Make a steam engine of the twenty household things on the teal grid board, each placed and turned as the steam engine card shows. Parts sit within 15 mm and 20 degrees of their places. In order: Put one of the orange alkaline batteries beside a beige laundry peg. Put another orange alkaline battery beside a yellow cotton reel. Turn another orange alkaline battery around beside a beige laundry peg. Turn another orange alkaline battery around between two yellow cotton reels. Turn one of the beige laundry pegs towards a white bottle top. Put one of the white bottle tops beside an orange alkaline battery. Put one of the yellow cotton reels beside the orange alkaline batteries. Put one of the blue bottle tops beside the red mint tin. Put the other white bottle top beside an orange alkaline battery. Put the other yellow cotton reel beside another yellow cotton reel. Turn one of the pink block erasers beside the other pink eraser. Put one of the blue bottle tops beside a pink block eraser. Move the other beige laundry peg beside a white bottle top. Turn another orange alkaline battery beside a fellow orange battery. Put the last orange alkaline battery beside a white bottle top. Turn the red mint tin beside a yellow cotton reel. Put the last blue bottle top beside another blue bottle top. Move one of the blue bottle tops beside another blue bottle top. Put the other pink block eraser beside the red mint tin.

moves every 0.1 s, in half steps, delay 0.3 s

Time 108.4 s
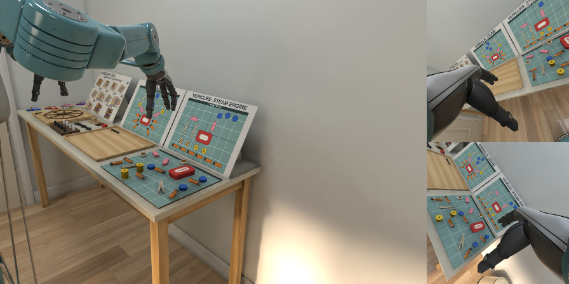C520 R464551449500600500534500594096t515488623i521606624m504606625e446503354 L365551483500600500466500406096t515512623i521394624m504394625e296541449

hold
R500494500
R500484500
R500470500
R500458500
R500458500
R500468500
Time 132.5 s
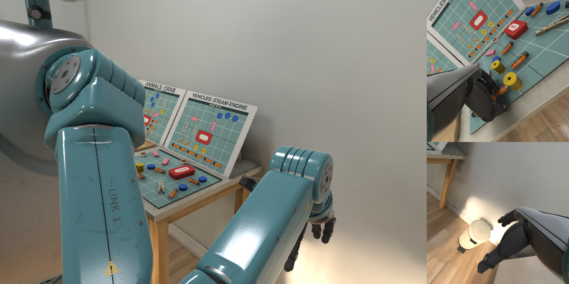C520 R548590354500600500570500571096t515488623i521606624m504606625e488561283 L417625490500600500431500428002t518466606i518442608m506455563e334579442

Lt500503501i500497500
Lt500504500i499494500m500500502
Li499493500m500501506
Li499496500
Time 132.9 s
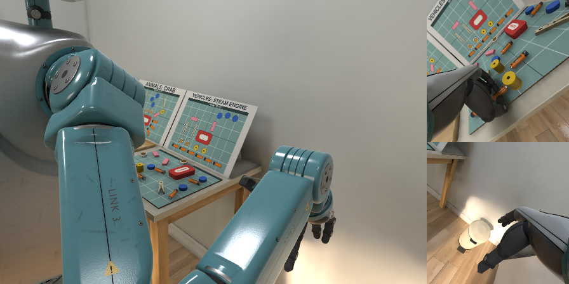C520 R548590354500600500570500571096t515488623i521606624m504606625e488561283 L417626490500600500431500428005t518468606i518441607m506455563e334579442

L500498500t500499500m500500506
L500488500t500499500m500500506
L500476500i500501500
L500462500
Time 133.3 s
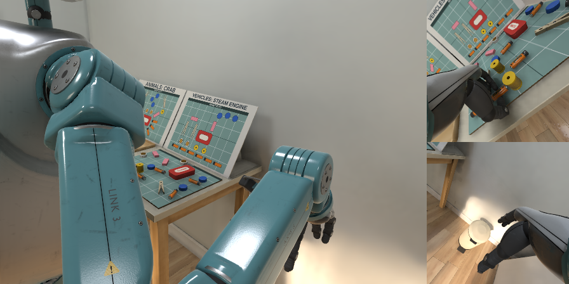C520 R548590354500600500570500571096t515488623i521606624m504606625e488561283 L417626490500600500431500428011t518472606i518435607m507456567e334579442

L504454500t500502500i500499500
L525458503500496500500
L551468508500492500500m500500501
L584482510500490500500
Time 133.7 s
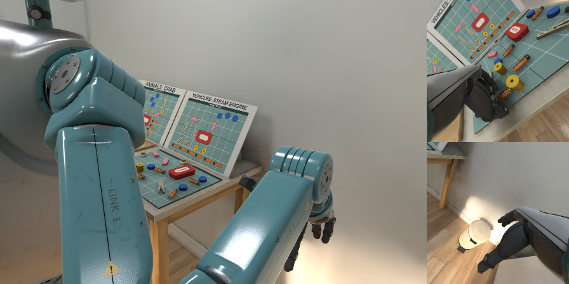C520 R548590354500600500570500571096t515488623i521606624m504606625e488561283 L417621490500600500431500428010t518471606i517435607m507456573e333578443

L606494512500486500500
L617498512500484500500
L616498510500486500500
L594498508502490499500
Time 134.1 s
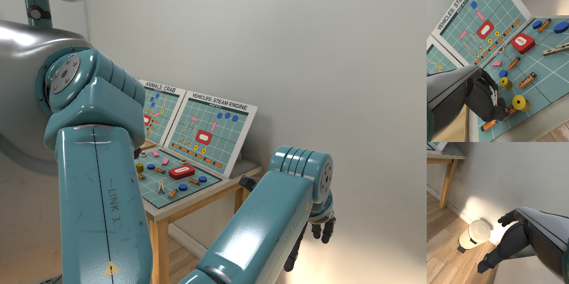C520 R548590354500600500570500571096t515488623i521606624m504606625e488561283 L427614492500600500434500425013t518473606i517433607m507456574e345584449

L567500506502492499500
L534500504
L512500502
hold
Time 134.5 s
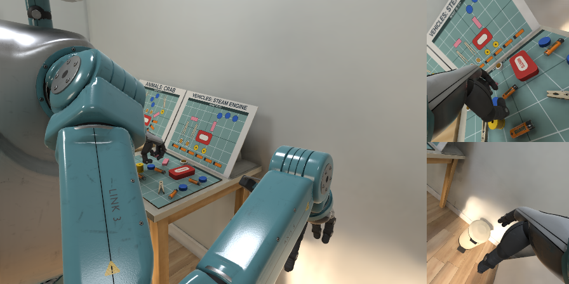C520 R549590354500600500570500571096t515488623i521606624m504606625e488561283 L451614494500600500442500418013t518473606i517433607m507456574e371591453

hold
L499520498
L499538498
L497548499
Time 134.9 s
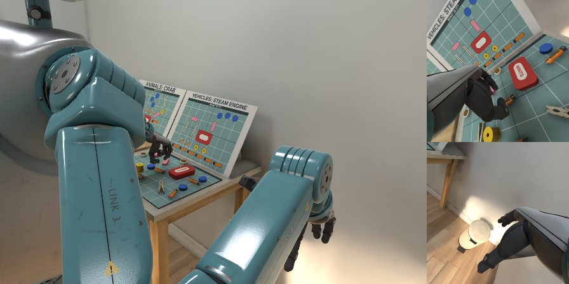C520 R548590354500600500570500571096t515488623i521606624m504606625e488561283 L455614494500600500444500417013t518473606i517433607m507456574e376591453

L500546500
L500534500
L500522500t500497500i500502500
L500512500t500495500i501505500
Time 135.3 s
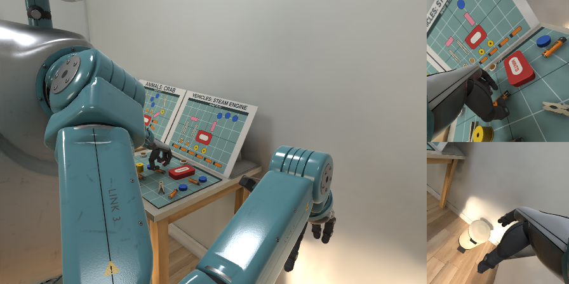C520 R548590354500600500570500571096t515488623i521606624m504606625e488561283 L455622494500600500444500417013t518473606i517433607m507456574e374592451

hold
Li501505500
Lt500498500i500504500
Li500504501
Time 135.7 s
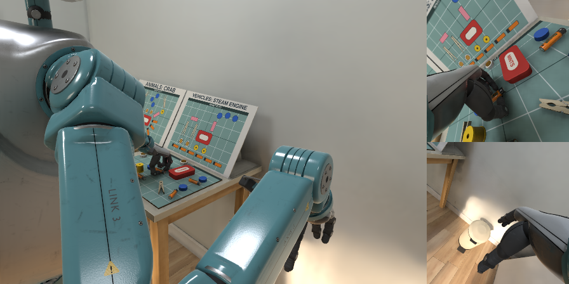C520 R548590354500600500570500571096t515488623i521606624m504606625e488561283 L455626494500600500444500417008t518470606i518436607m507456574e374592450

Lt500498500i500504500
Lt500501500i500501500
Lt500499499i500502499m500500499
Lt501497498i501504498m500500497
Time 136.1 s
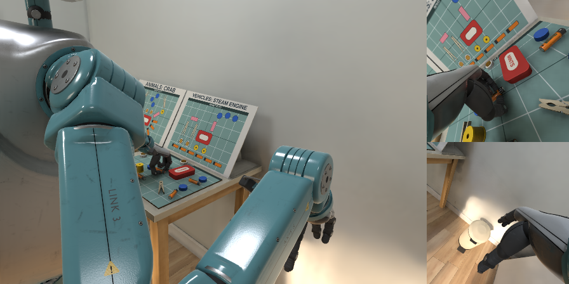C520 R548590354500600500570500571096t515488623i521606624m504606625e488561283 L455626494500600500444500417004t518468607i518440608m507456574e373592450

L498490501t501495497i501505497
L500474500m500500497
L500458500t500494498i501506498m500500497
L500452500m500500497
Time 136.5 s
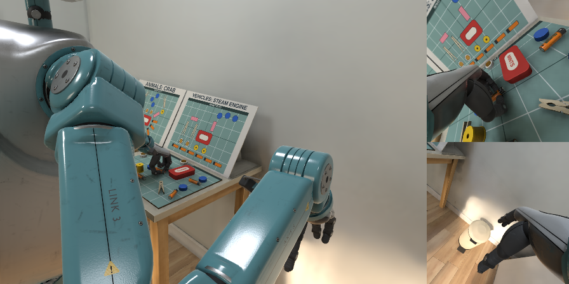C520 R548590354500600500570500571096t515488623i521606624m504606625e488561283 L455626494500600500444500417003t518467606i518442607m507456573e373592450

L499456496498510501500m500500497
L499466492498524501500m500500497
L499480486500542500500e467482535
L496494478500558500500m500500497e452476541
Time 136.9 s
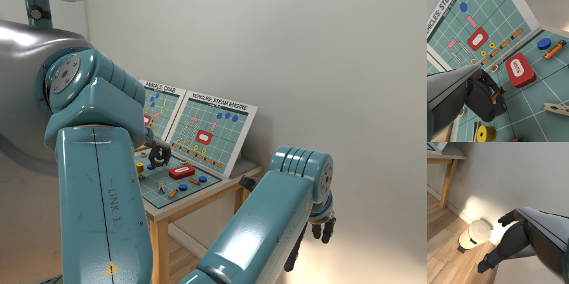C520 R548590354500600500570500571096t515488623i521606624m504606625e488561283 L455617494500600500443500418002t518466606i519442608m507456569e375591452

L494500474500570500500e451472543
L495502472500576500500m500500497
L495500472497578499500
L493500471497578499500
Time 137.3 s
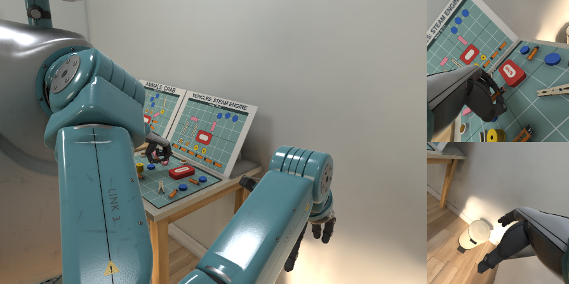C520 R548590354500600500570500571096t515488623i521606624m504606625e488561283 L454613490500600500418500442002t518466606i519442608m507456566e369588458

L493500473498578501500i501506497m500499499
L495502472498578501500
L495500472497578499500e517478532
L495500472497578499500
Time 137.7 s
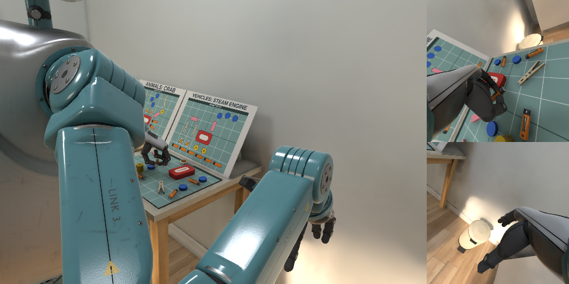C520 R548590354500600500570500571096t515488623i521606624m504606625e488561283 L453613484500600501400500496002t518466606i519442608m507456563e361580468

L495500472498578501500
L495500472500578500500
L495500472500578500500
L495500472500578500500
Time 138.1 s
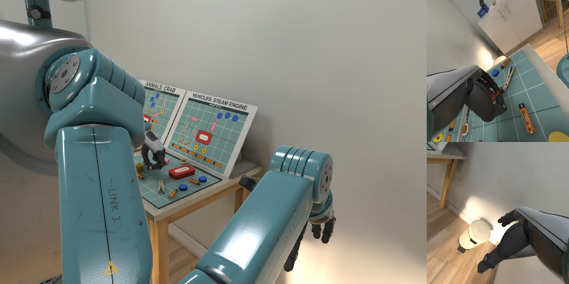C520 R548590354500600500570500571096t515488623i521606624m504606625e488561283 L452613478500600500415500552002t518466606i519442608m507455563e364575476

L495500472498578501500
L495500472498578501500
L495500472500576500500
L495500472500576500500e556478516
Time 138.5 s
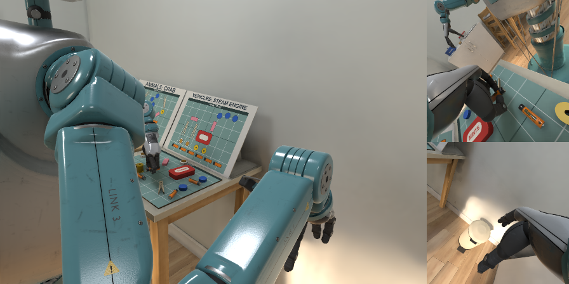C520 R548590354500600500570500571096t515488623i521606624m504606625e488561283 L451613472500600500458500591002t518466606i519442608m507455563e374573481

L495500472501578502500e557458529
L495500472501576502500e556446532
L494504474500572500500e555450523
L495510476500564500500e549464510
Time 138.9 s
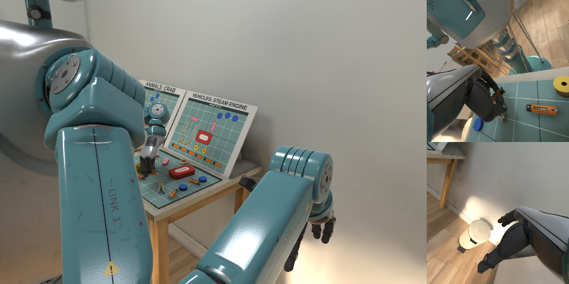C520 R548590354500600500570500571096t515488623i521606624m504606625e488561283 L450613465500600500515500599002t518466606i519442608m507455563e386570483

L495514483500550500500e540478503
L497514488500534500500e529484501
L498508494500516500500e515490500
hold
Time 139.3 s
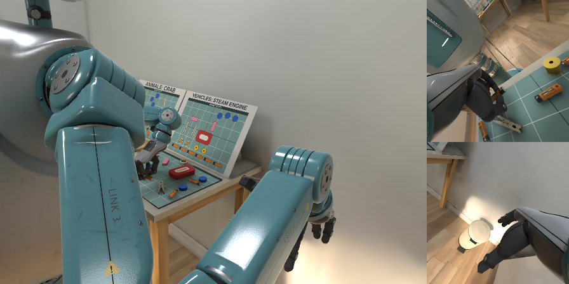C520 R548590354500600500570500571096t515488623i521606624m504606625e488561283 L449615460500600500561500579002t518466606i519442608m507455563e397560488

hold
hold
L502514499
L501530497
L499536498
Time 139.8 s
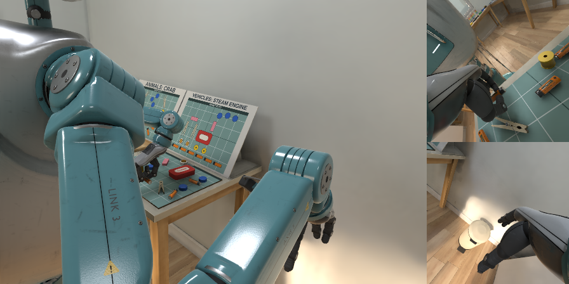C520 R548590354500600500570500571096t515488623i521606624m504606625e488561283 L448616459500600500570500572002t518466606i519442608m507455563e401557488

L500534500
L501526502
L500518500t501497499i501505497
Lt500499499i500502499
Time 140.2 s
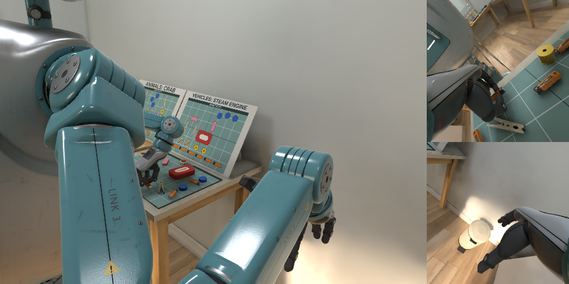C520 R548590354500600500570500571096t515488623i521606624m504606625e488561283 L448621459500600500569500572002t518466606i519442608m507455563e401560487

L500504500t500501500i500499500
Lt500501500
Lt500503500i500498500
Lt500503500i500497500
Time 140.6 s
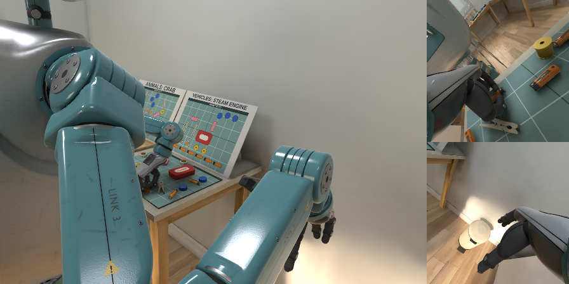C520 R548590354500600500570500571096t515488623i521606624m504606625e488561283 L448626459500600500569500572002t518466606i519442608m507455563e402561486

Lt499505501i499493500m500500502
Lt499504500i499493500m500501506
Lt500501500i499494501
L500498500i499496501m500500506
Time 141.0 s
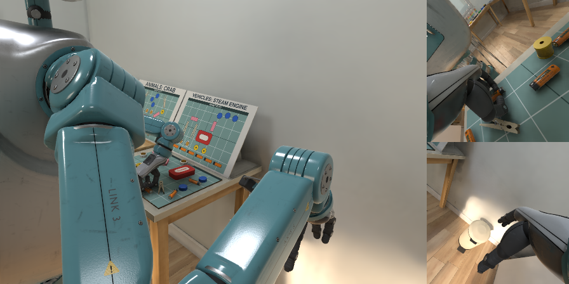C520 R548590354500600500570500571096t515488623i521606624m504606625e488561283 L448626459500600500569500572006t518469606i518440607m507455563e402561486

L500488500i499498501m500500507
L500476500i500501500
L500462500
L497454508t499502500i500500499
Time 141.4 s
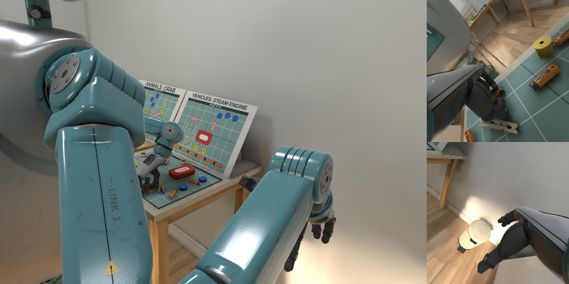C520 R548590354500600500570500571096t515488623i521606624m504606625e488561283 L448626459500600500569500572011t518472606i518434608m507456569e402561486

L482458542500496500500i500499500
L467468580498492501500
L458482599498490501500
L460494594501492502500e458472523
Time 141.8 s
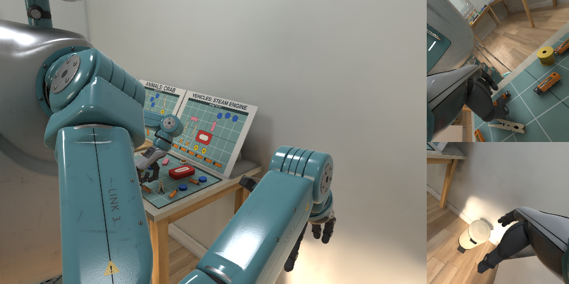C520 R548590354500600500570500571096t515488623i521606624m504606625e488561283 L448618460500600500569499572011t518472606i517434608m507456574e401559488

L476498559
L491500521
L499500503500500500500
hold
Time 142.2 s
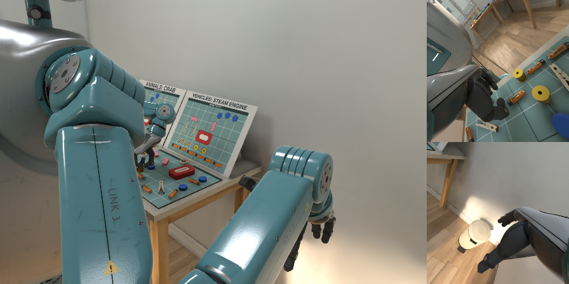C520 R548590354500600500570500571096t515488623i521606624m504606625e488561283 L440614478500600500565500576013t517473606i517433608m507456574e391553494

L500504500
L500520500
L502538499500504500500
L500546500
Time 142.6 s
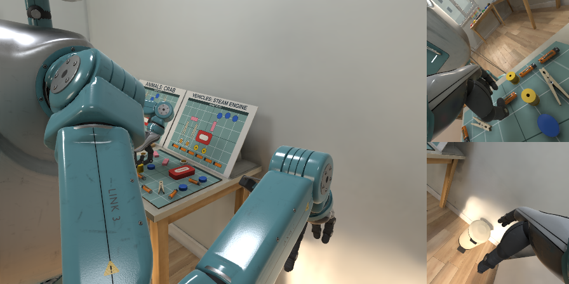C520 R548590354500600500570500571096t515488623i521606624m504606625e488561283 L439614481500600500564500576013t517473606i517433608m507456574e390552494

L499544498
L500534500
L500522500t500497500i500503500
L500510500t501495500i501505500
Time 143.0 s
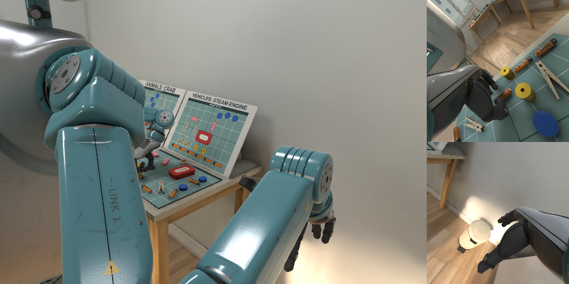C520 R548590354500600500570500571096t515488623i521606624m504606625e488561283 L439622481500600499566501575013t517473606i517433608m507456574e391555493

L500504500
Li501505500
Lt500498500i500505500
Li500505500
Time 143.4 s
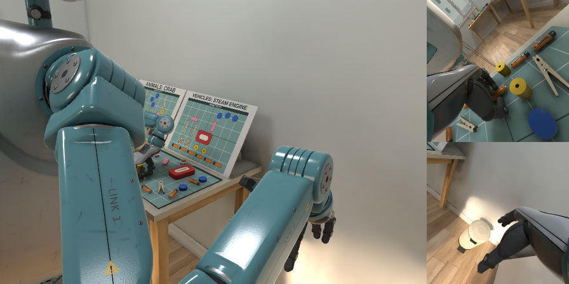C520 R548590354500600500570500571096t515488623i521606624m504606625e488561283 L439626481500600500566500575008t517470606i518436608m507456574e392557491

Lt500498500i500505500
Lt500501500i500501500
Lt500499498i500502498m500500499
Lt501496497i501504497m500500497
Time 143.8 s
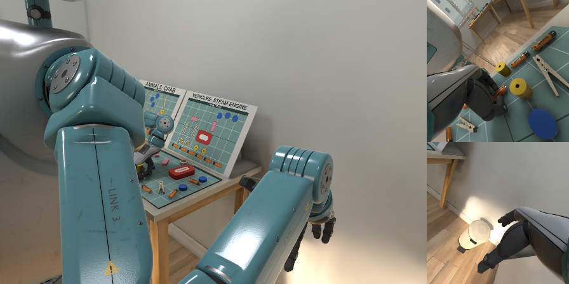C520 R548590354500600500570500571096t515488623i521606624m504606625e488561283 L439626481500600500566500575004t518468607i518441608m507456574e392557491

L500490500t501495497
L500474500t501495498i501505498m500500497
L500458500m500500497
L500452500500498500500i501506498m500500497
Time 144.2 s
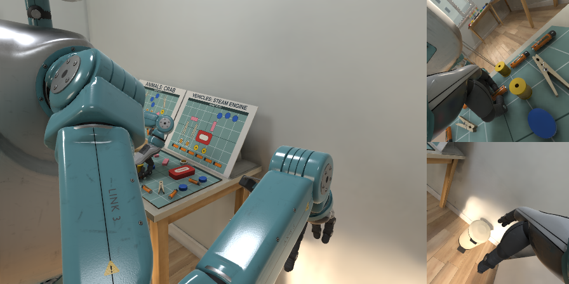C520 R548590354500600500570500571096t515488623i521606624m504606625e488561283 L439626481500600500566500575002t518467605i518442607m507456573e392557491

L499456498500488500500t500496499m500500497
L501466497500478500500m500500497
L500482496500460500500
L499494492498446501500m500500497
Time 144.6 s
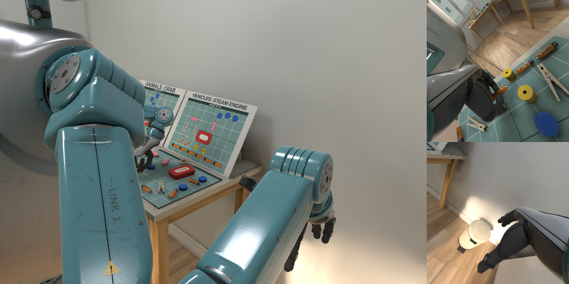C520 R548590354500600500570500571096t515488623i521606624m504606625e488561283 L439618481500600500565500576002t518466605i519442607m507456569e391554493

L499500492498436501500e452498504
L499500492500430500500t500495498m500500497e444496505
L499500492500428500500e436498502
L498500490499428498500e435498498
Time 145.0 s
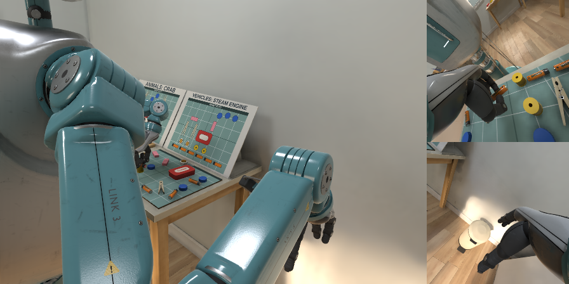C520 R548590354500600500570500571096t515488623i521606624m504606625e488561283 L439613479500600500537500593002t518466606i519442608m507456566e385553494

L498500490499428498500m500499499
L498500490500428500500
L499500492500428500500
L499500492499428498500
